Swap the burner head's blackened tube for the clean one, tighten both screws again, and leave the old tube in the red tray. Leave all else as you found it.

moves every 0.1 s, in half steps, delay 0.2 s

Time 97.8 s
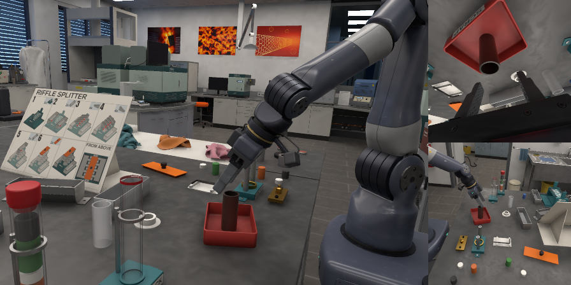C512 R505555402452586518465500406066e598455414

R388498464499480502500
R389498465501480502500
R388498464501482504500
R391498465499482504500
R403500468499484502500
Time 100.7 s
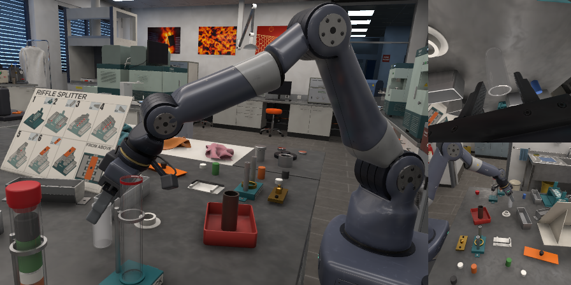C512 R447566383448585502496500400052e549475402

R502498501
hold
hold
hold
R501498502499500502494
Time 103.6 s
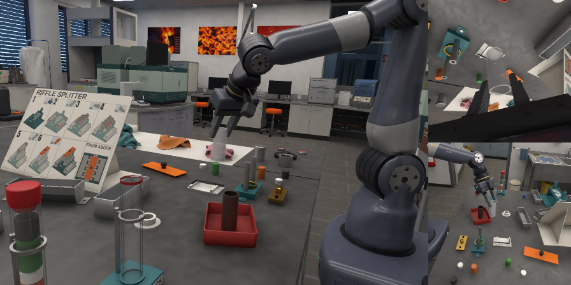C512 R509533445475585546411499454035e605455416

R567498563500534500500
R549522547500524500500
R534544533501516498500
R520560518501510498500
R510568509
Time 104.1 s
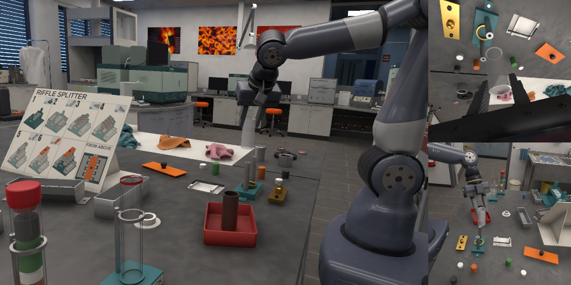C512 R527533461490585551402499483035e610455415

R505572504
R502570501
R500558500
R500544500
R500522500
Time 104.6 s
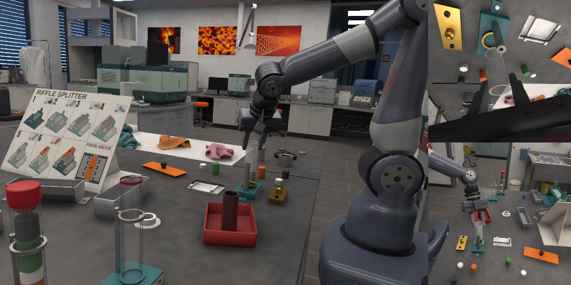C512 R529550463493585552401500486035e603455416

hold
hold
hold
hold
R499500502
hold
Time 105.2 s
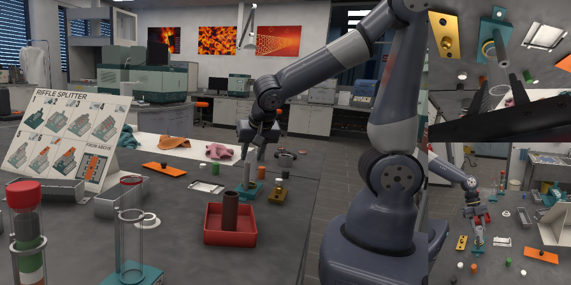C512 R529556463493585552401500486035e599455417

hold
hold
R502508499500502500500
R502516499
R502518499
R502516501
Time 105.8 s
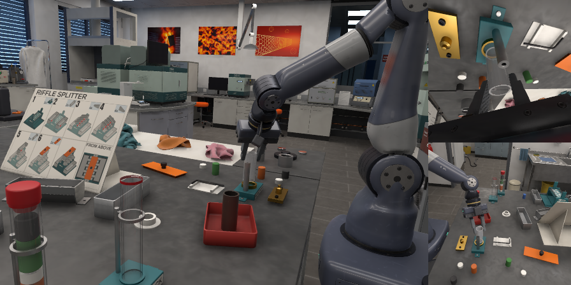C512 R529556463493585552401500486035e599455418

R502516501
R502514501
R500508500
hold
hold
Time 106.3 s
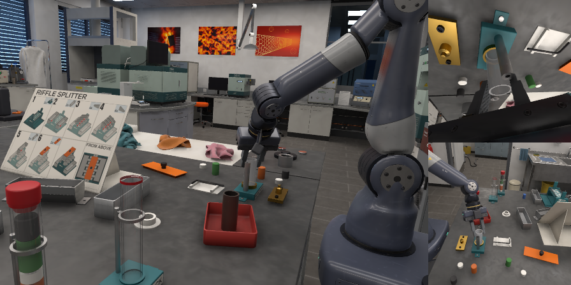C512 R529561463493585552401500487035e595455418

R500504500499500502517
hold
R501500502500500500500
hold
R500496500
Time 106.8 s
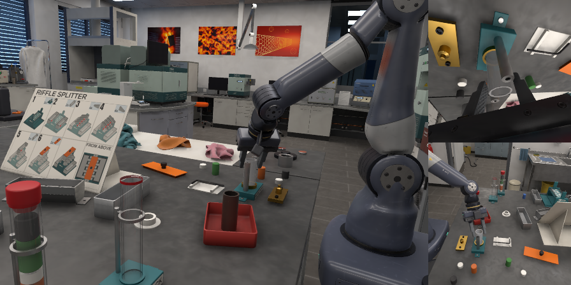C512 R529562463492585552401499487049e595455418

R500482500
R502466501
R509458498500498500500
R516460496500494500504
R532474488498484499500
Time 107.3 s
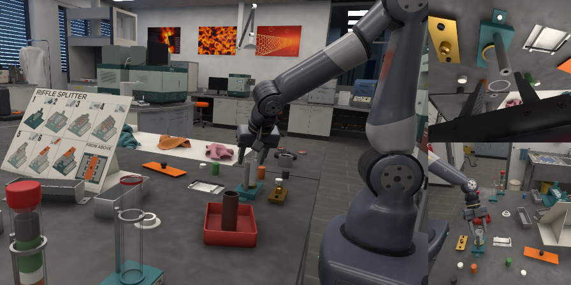C512 R529558463493585552401500487052e598455418

R549494481496474499500
R565514475496466499500
R570530472496462499500
R559544475496468499500
R542552483498478499500
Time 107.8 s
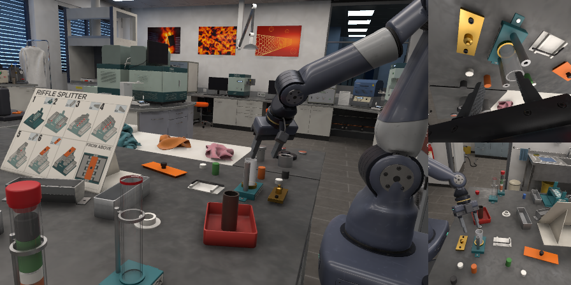C512 R541554458482586547406500465056e622457411

R521550491499488498500
R507538496
R500522500
hold
hold
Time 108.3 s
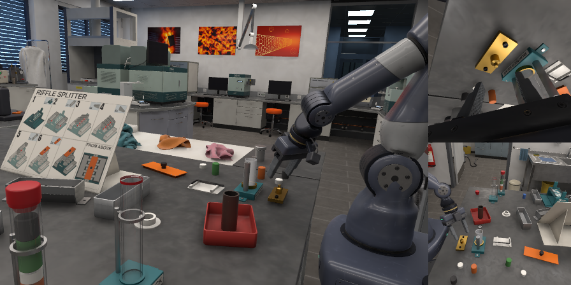C512 R549566455477587543412500452056e621456411

hold
R500516500500500500472
R500530500
R500534500
R500530500
R501528502
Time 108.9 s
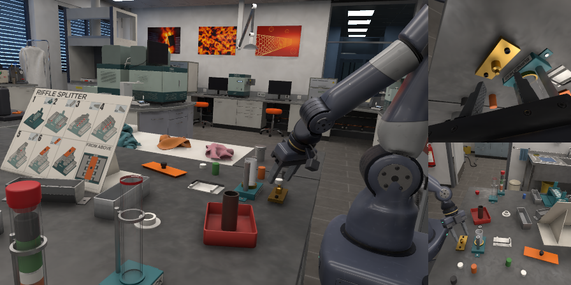C512 R549570455477587543412500452047e617456412

R499526502
R500516500
hold
R502500501500498500500
R502498501500498500472
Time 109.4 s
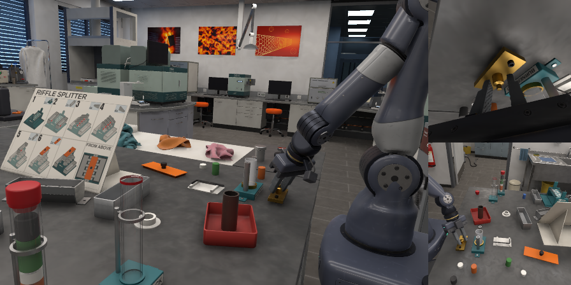C512 R549577455477587543412500452028e607455415

hold
R499500502
hold
hold
hold
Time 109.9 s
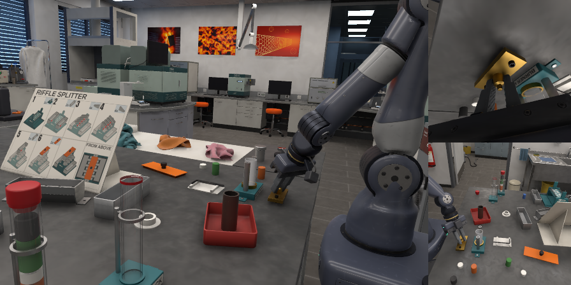C512 R549576455476587543413500451018e608455415

R499482502
R499460502
R499432502
R500412500
R499412496
R495422495
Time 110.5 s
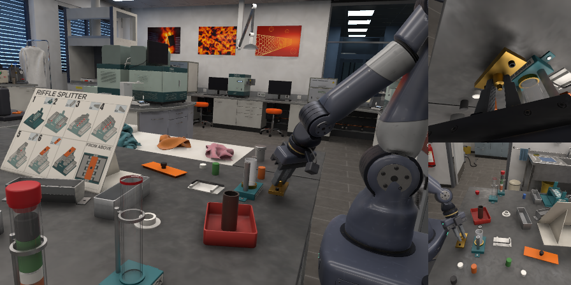C512 R549569455476587543413500451017e618456412

R485440500
R471456508500502500500
R445466524
R428470536
R425476539
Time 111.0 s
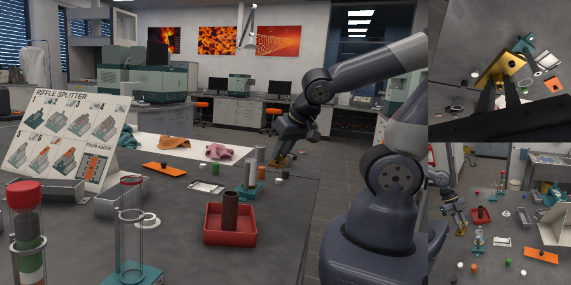C512 R545550455477588542412500452017e628458409

R437484532
R461498522
R480508511
R495506505
hold
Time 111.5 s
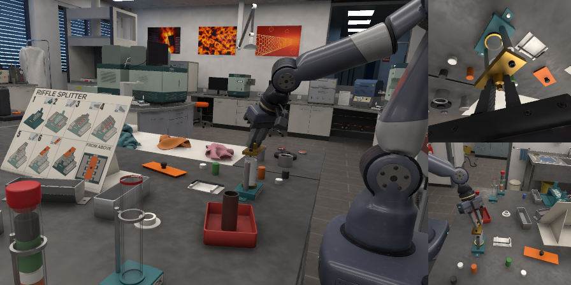C512 R529546463477588542412500452017e613455413

hold
hold
R501506498
R501512498
R501514498
R500512500
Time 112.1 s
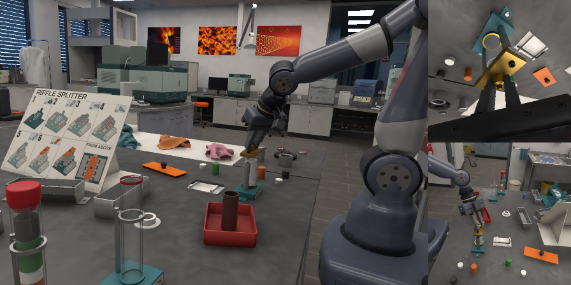C512 R528549463477587543412500452017e611455414

R500510500
R502510501
hold
R500500500499500502500
R500500500
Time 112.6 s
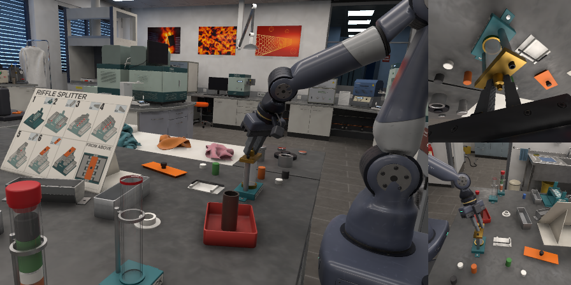C512 R528552463477587543412500452018e609455414

hold
R500502500500500500511
hold
hold
hold
R502498501
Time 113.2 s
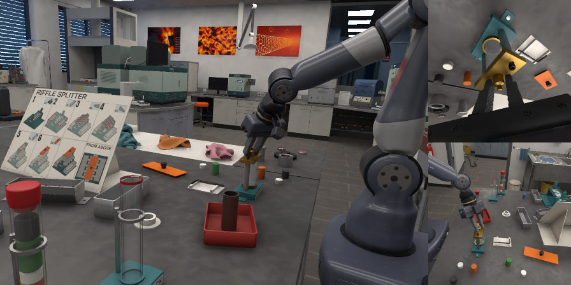C512 R528552463477587543412500452027e609455415

R502482501
R501464498496496499488
R498454491488488492500
R494458484477480485500
R491474474469470477500
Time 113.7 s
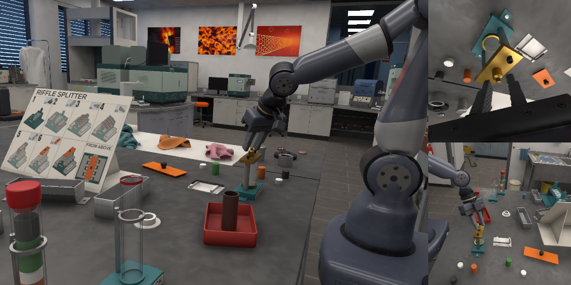C512 R528547462476588540413500450024e612455414

R490490468464464471500
R492504469465464469500
R495514474469466470500
R499520483479476479500
R500522492491488489500
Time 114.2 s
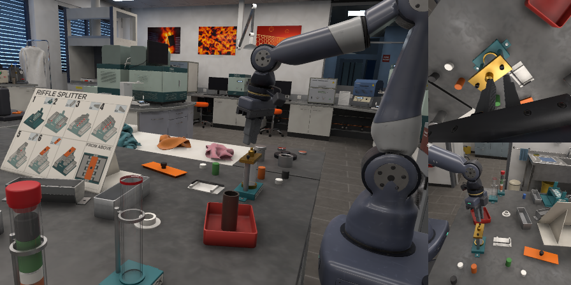C512 R526543455492599508432500427017e604455416

R501516498
R500506500498500499500
hold
hold
R502508501
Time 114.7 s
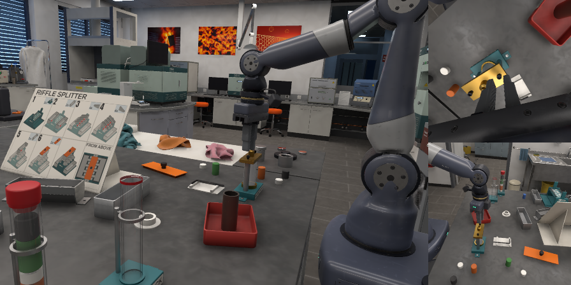C512 R526547453499600500438500422017e597455420

R502516501
R502522501
R502522501
R502516501
R499508502502500501484
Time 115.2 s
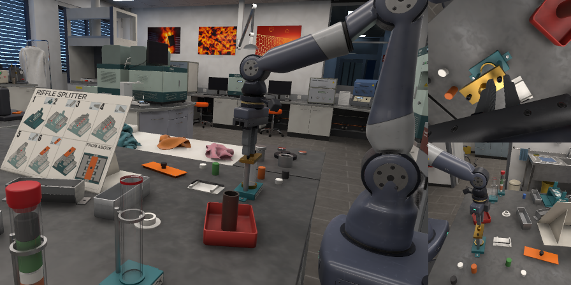C512 R526551453500600500438500422017e596455420

hold
R502500501
hold
R502500501500508500500
R502500501500550500500
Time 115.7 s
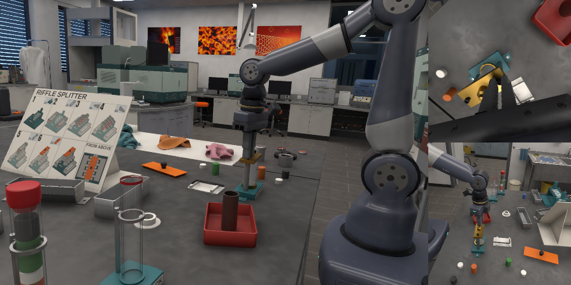C512 R526552453499600501438500422009e595455421

R502500501500594500500
R502500501500614500500
R502500501499620502500
R502500501499622502500
R500500500499620502500
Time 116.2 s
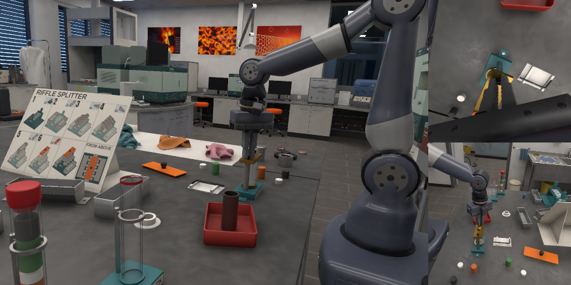C512 R526552453500600501402500479009e595455421

R500500500499620502500
R500500500499620502500
R500500500499622502500
R500500500499622502500
R500500500499620502500
